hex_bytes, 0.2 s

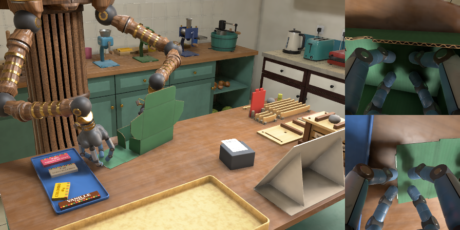R -302 784 1331, 18 96 20, 98 -19 4, 34, tips 0 -26 178, 27 0 179, 0 27 179, -27 0 178. L -103 781 1568, -14 98 -15, -8 14 99, 43, tips 0 30 178, 31 0 179, 0 -32 179, -32 1 178. Base. Camera 807, 1 39 92, 100 -2 0

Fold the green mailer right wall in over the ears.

827831816800800800D1F800800800800800800800800800800800800800800800800800800B618008008008008008008008008007F07F7801800800800
